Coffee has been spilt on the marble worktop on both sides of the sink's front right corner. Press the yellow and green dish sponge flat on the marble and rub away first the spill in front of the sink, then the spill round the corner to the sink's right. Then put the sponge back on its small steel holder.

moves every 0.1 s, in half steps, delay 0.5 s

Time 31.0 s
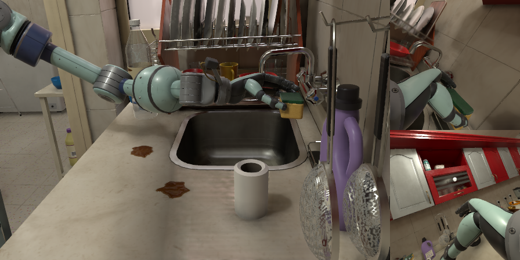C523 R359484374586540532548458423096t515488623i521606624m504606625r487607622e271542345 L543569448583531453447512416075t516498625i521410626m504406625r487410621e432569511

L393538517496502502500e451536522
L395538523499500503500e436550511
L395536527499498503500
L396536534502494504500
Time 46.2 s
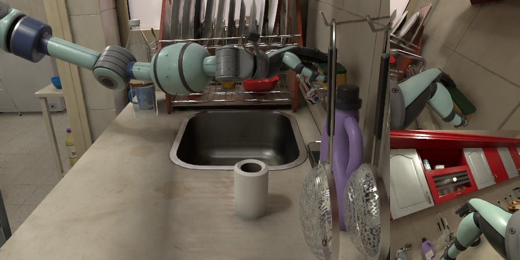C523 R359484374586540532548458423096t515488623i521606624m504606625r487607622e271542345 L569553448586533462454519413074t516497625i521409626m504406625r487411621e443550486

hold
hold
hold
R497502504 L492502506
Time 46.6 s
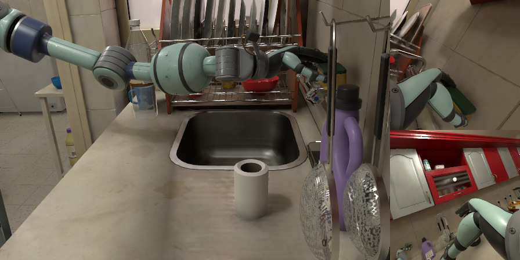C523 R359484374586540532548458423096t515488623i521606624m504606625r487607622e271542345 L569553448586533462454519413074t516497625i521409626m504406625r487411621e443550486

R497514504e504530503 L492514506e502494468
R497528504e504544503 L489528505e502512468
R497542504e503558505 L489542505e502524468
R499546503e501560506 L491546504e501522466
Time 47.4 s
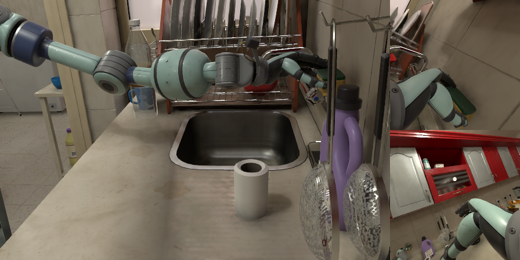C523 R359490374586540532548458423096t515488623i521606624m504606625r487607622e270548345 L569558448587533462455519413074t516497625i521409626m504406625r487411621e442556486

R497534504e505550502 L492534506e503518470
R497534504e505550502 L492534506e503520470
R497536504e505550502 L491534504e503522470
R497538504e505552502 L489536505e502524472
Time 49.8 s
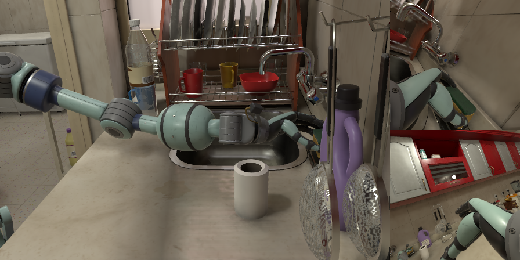C523 R359519374586540532548458423096t515488623i521606624m504606625r487607622e271577345 L569596448584539463454516413074t516497625i521409626m504406625r487411621e442585483

hold
hold
Lt499499500i500499500m500501500r500499500
Lt499505500i500494500m500497500r500494501
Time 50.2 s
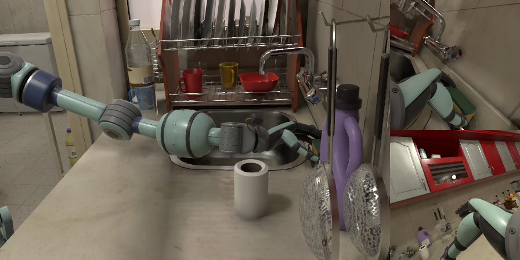C523 R359519374586540532548458423096t515488623i521606624m504606625r487607622e271577345 L569601448584539463454517413074t516497625i521409626m504406625r488411621e442585482

Lt499511499i500489500m500492500r500491500
Lt499511499i500489499m500491500r500487500
Lt498510498m500493500r499488499
Lt498507498m500497500r499489499
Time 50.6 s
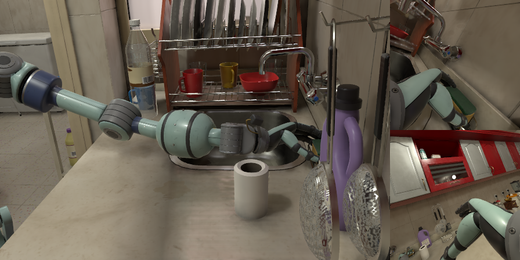C523 R359519374586540532548458423096t515488623i521606624m504606625r487607622e271577345 L569601448584540463454517413074t516497625i521409626m504406625r488411621e442585482

L487492509t498507497r499491498
L487484509t498508497r498492498
L485466510501500502500t499508497r498494498
L478446511502502504500
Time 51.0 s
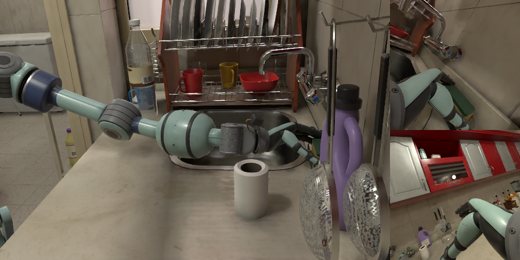C523 R359519374586540532548458423096t515488623i521606624m504606625r487607622e271577345 L569601448584539463454517413093t516506625i521399626m504397625r489400622e442585482

L465434515504506507500t500499501r500503501
L452430515507510510500t501496502r501505501
L442430518511512513500
L437428518512512516500e506494535
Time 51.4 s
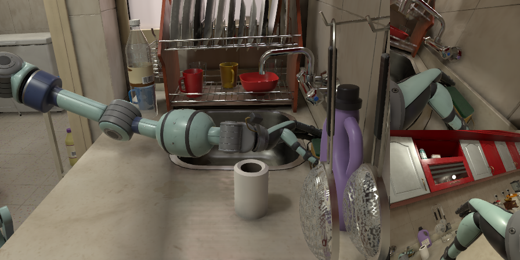C523 R359519374586540532548458423096t515488623i521606624m504606625r487607622e271577345 L569598448584540463454517413096t514513622i521399626m504396625r487392621e442586483

L433424518513514518500
L433424518513514518500
L433426518512514516500
L439432517510514515500
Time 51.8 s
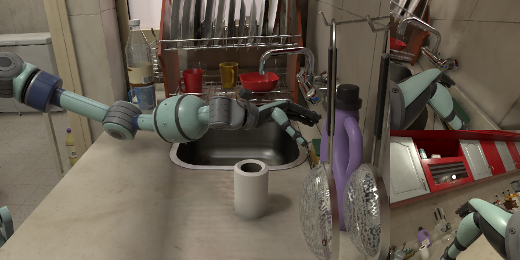C523 R359519374586540532548458423096t515488623i521606624m504606625r487607622e271577345 L560585450579548460447518417096t515511623i521399626m504396625r488395621e441590494

L450444516509510513500
L466460512507508510500
L479476508
L489490505501502502500
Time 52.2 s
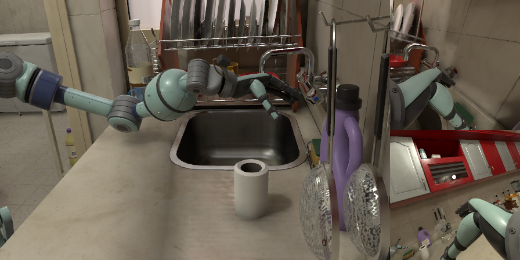C523 R359519374586540532548458423096t515488623i521606624m504606625r487607622e271577345 L546570453568560459438518424096t515510624i521399626m504396625r488396621e443588504

hold
hold
hold
hold
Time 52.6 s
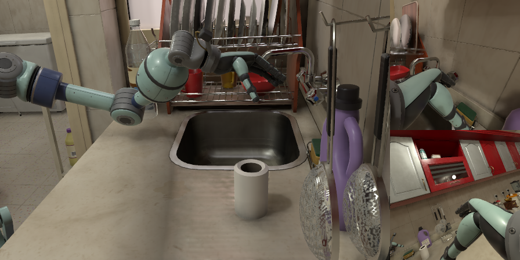C523 R359519374586540532548458423096t515488623i521606624m504606625r487607622e271577345 L538562455561567458432518429096t515510624i521399626m504396625r488396621e444584506

hold
L500500504
hold
hold
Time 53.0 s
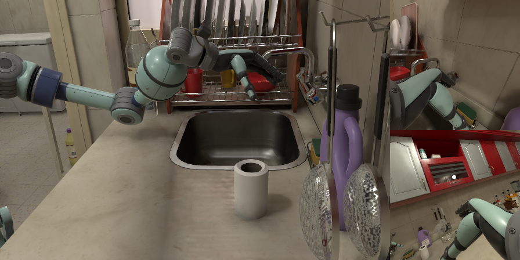C523 R359519374586540532548458423096t515488623i521606624m504606625r487607622e271577345 L538561455561567458432518429096t515510624i521399626m504396625r488396621e444584507

hold
hold
hold
hold
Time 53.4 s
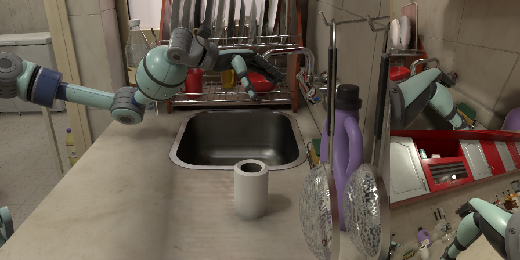C523 R359519374586540532548458423096t515488623i521606624m504606625r487607622e271577345 L538561455561567458432518429096t515510624i521399626m504396625r488396621e444584507

hold
hold
hold
hold
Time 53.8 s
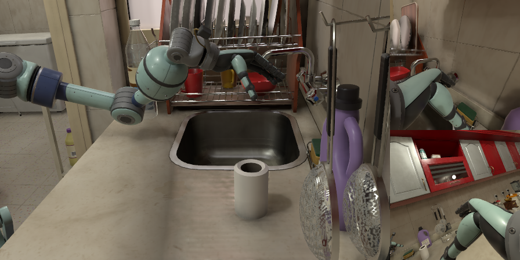C523 R359519374586540532548458423096t515488623i521606624m504606625r487607622e271577345 L538561455561567458432518429096t515510624i521399626m504396625r488396621e444584507

hold
hold
hold
hold
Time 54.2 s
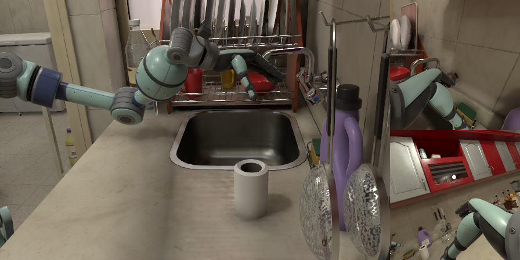C523 R359519374586540532548458423096t515488623i521606624m504606625r487607622e271577345 L538561455561567458432518429096t515510624i521399626m504396625r488396621e444584507

hold
hold
hold
hold
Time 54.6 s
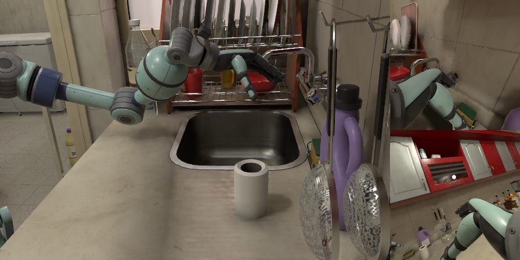C523 R359519374586540532548458423096t515488623i521606624m504606625r487607622e271577345 L538561455561567458432518429096t515510624i521399626m504396625r488396621e444584507

hold
hold
hold
hold
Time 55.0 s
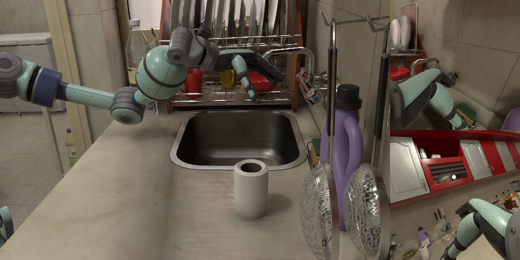C523 R359519374586540532548458423096t515488623i521606624m504606625r487607622e271577345 L538561455561567458432518429096t515510624i521399626m504396625r488396621e444584507

done
